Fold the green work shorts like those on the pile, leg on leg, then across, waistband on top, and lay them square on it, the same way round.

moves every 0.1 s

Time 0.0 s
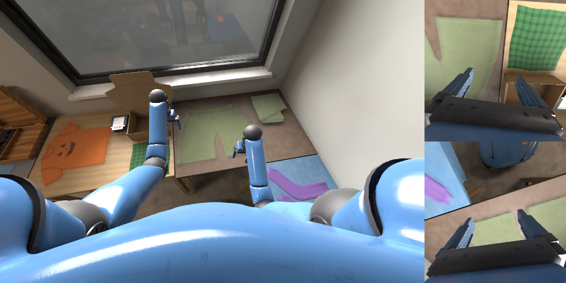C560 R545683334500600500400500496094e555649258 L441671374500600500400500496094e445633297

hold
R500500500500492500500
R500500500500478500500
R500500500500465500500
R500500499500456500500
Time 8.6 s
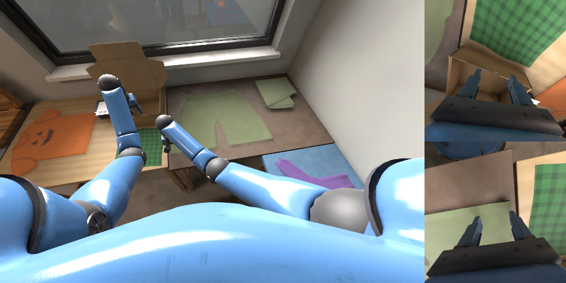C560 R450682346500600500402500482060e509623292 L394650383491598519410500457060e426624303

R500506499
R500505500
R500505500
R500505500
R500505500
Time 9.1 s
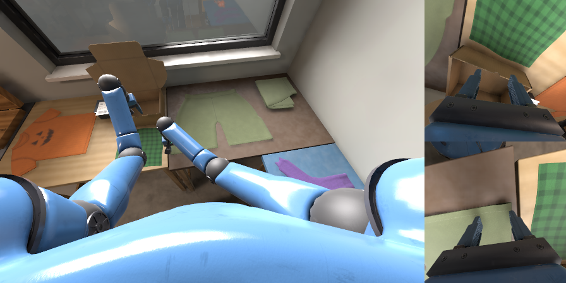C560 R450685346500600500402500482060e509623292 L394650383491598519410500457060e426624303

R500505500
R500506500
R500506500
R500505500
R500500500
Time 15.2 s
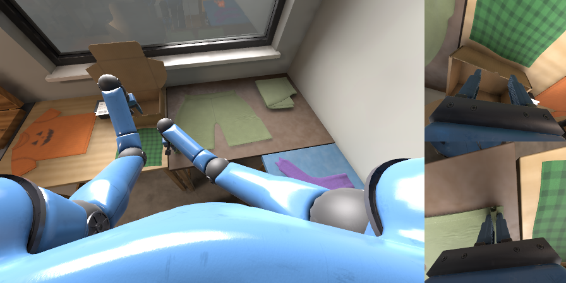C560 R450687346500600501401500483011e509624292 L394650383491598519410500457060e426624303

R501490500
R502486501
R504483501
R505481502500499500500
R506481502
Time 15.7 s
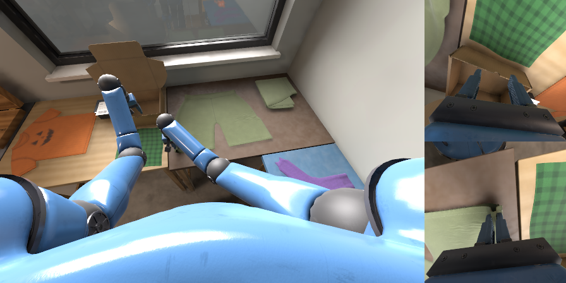C560 R451679347500600500402500482011e510624292 L394650383491598519410500457060e426624303

R508480502500500501500
R510478503500500502500
R513478504500500502500
R515478505501500503500
R516482506501500504500
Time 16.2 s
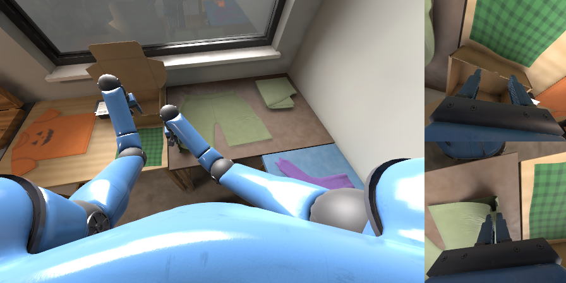C560 R457667349496600501402496482011e514627292 L394650383491598519410500457060e426624303

R517487506501500504500
R518491506501500505500
R520495507500500506500
R521496508500501507500
R522497508500501507500
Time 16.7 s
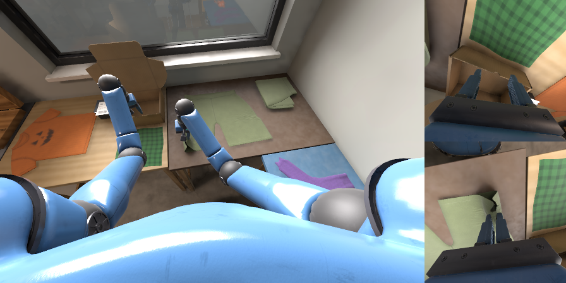C560 R468663353485599502403486482011e523632292 L394650383491598519410500457060e426624303

R523498508500500507500
R522499508500500508500
R521500507500500507500
R519501506499500506500
R517504506498500506500
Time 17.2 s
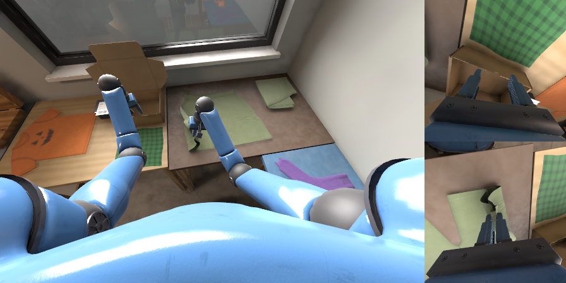C560 R480662357472596501405472483011e532636291 L394650383491598519410500457060e426624303

R516506506499500506500
R515509506499500505500
R514511505499500504500
R513511504499500504500
R511511504499500504500
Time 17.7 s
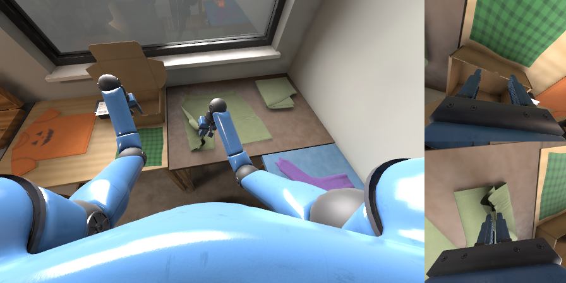C560 R488667360462593499409463483011e539638290 L394650383491598519410500457060e426624303

R510511503499500503500
R508509502499500502500
R505504502
hold
R500500500500500500500
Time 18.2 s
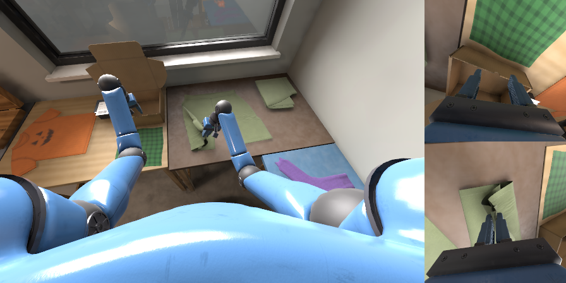C560 R491671361459591498410459484011e541639290 L394650383491598519410500457060e426624303

hold
hold
hold
hold
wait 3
R499499499
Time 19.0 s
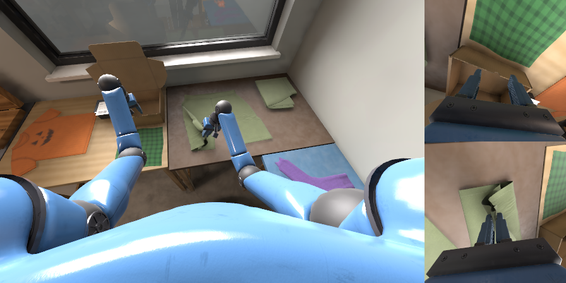C560 R491671361459591498410459484011e541639290 L394650383491598519410500457060e426624303

R497499498500499500500 B501499498
R495500496 B503498497
R494500495 B505497496
R492500495500499500500 B506497495
R490500494500498500500 B506496493
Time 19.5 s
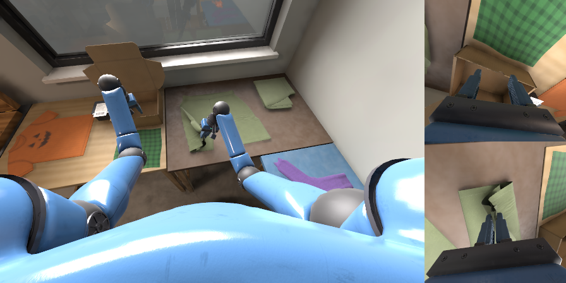C560 R488671359459591497410460483011e540639289 L394650383491598519410500457060e426624303

R489500491 B507496492
R487499489500498501500 B508495491
R486499489500498501500 B509495490
R485500488500498500500 B510494489
R484500487500497500500 B511493488
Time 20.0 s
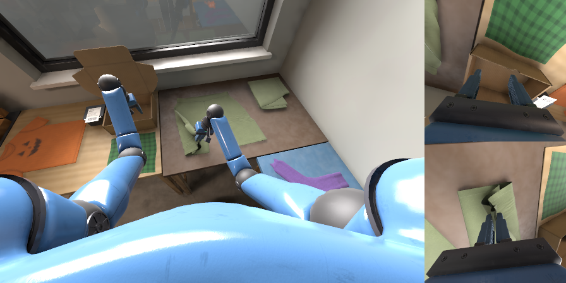C560 R481671353459591496411459479011e538640287 L394650383491598519410500457060e426625303

R482500486500497500500 B512492487
R482500485500498500500 B513492487
R481500484500497500500 B513492486
R480499483500497500500 B513492486
R480499483499497500500 B513492486
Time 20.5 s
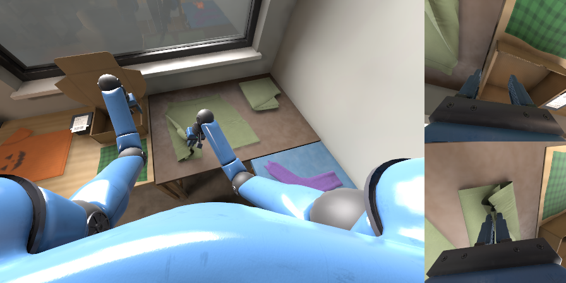C560 R470671345460591493412460474011e534640283 L394650383491598519410500457060e426624303

R481499482500497500500 B514492485
R481500481500497501500 B514492485
R481500481500497501500 B514492485
R481500482500497500500 B514491485
R481499482500497500500 B514491485
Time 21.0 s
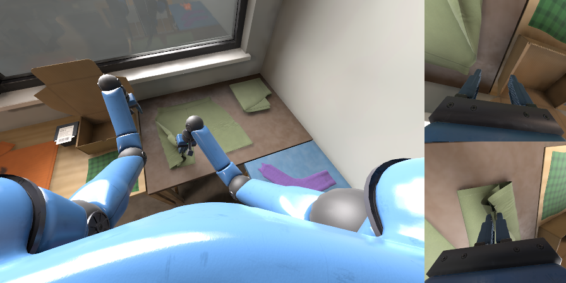C560 R459671335460591491414459469011e531640280 L394650383491598519410500457060e426624303

R482499482500497500500 B513492486
R483500482500497500500 B513492486
R484500482500497500500 B512493487
R485499483 B512493488
R486499484500498500500 B511493488
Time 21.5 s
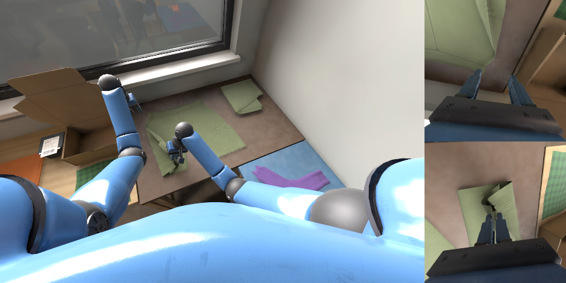C560 R450671325461591489416459465011e527640277 L394650383491598519410500457060e426624303

R487500485500497500500 B510494489
R489500487 B509495490
R489499488500498500500 B508495491
R490499489 B507495492
R493499491500499500500 B506496494
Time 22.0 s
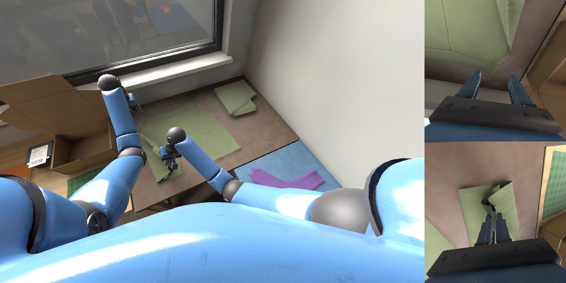C560 R443671318461591487417460462011e525640275 L394650383491598519410500457060e426624303

R495499492 B505497495
R495499494500499501500 B504498496
R496500496 B503499497
R498500497 B502499498
hold
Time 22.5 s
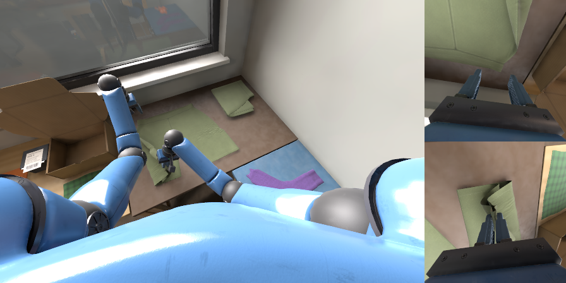C560 R441671315461591487418459461011e524640274 L394650383491598519410500457060e426624303

hold
hold
hold
L497506504
L494513509
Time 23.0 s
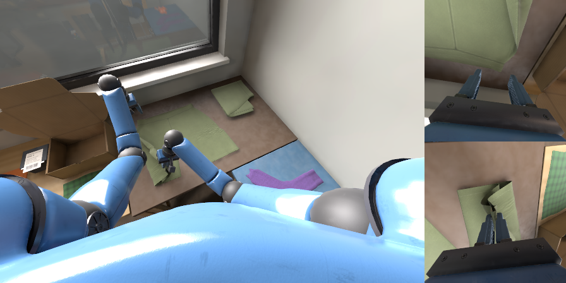C560 R441671315461591487418459461011e524640275 L394651384491598519410500457060e425624303

L492519512
L492522513501500501500
L492525513
L492527513
L492529511501500500500
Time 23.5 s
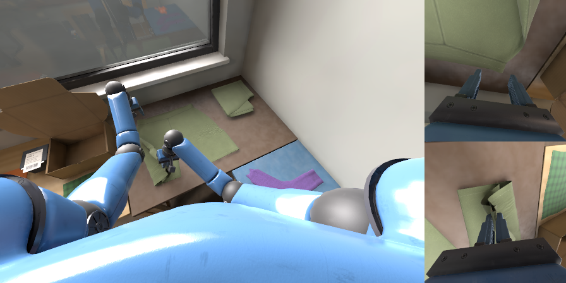C560 R441671315461591487418459461011e524640274 L389664391491598519410500457060e424621306

L493529510
L494528508
L495526507
L497522505
L498518503
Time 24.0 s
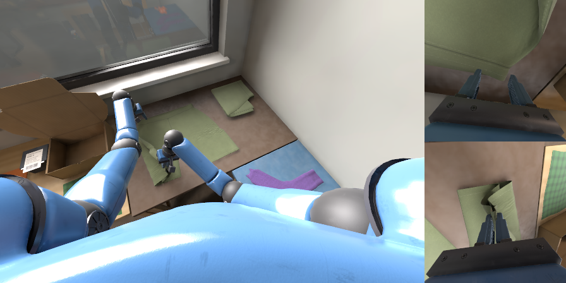C560 R441671315461591487418459461011e524640274 L386679395491598520410500457060e422617309

L499510502
hold
hold
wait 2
L500500499
L500501499
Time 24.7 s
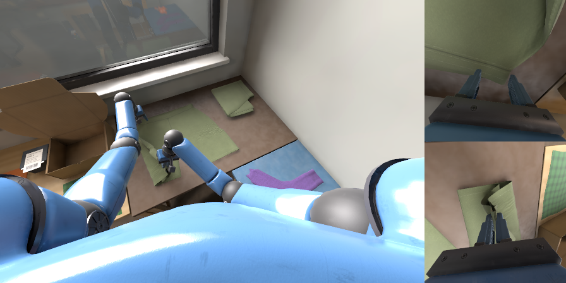C560 R441671315461591487418459461011e524640274 L386682395491597520410500457060e422616310

L500502500
L500503500
L500503500
L500504500
L500504500
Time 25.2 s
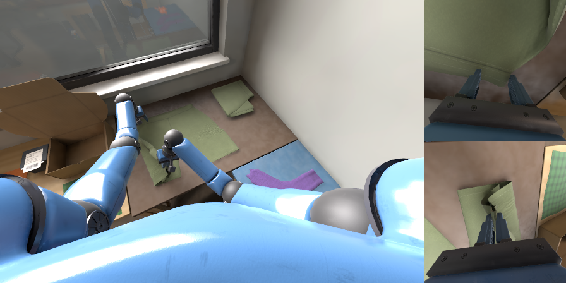C560 R441671315461591487418459461011e524640274 L386684395491597520410500457060e421616310

L500504500
L500505500
L500505500
L500504500
L500505499
